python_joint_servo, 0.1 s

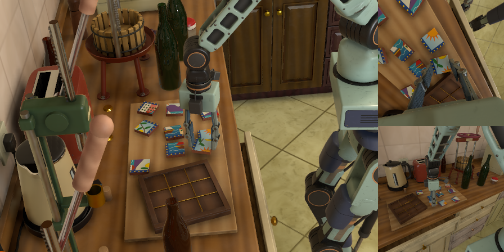R joints -40 35 -24 109 21 39 104, 466 170 63, 1 0 -100, -98 18 0, 51. Torso joints 422. Base. Camera 324 1401 1100, 11 -78 -62, -99 -8 -7
arm.servo_j([-0.703, 0.618, -0.413, 1.907, 0.373, 0.688, 1.821])
arm.gripper.move(0.051)
torso.move(0.422)
base.move(0.000, 0.000, 0.000)

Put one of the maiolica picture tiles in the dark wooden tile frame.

arm.servo_j([-0.735, 0.605, -0.422, 1.820, 0.331, 0.791, 1.834])
arm.gripper.move(0.044)
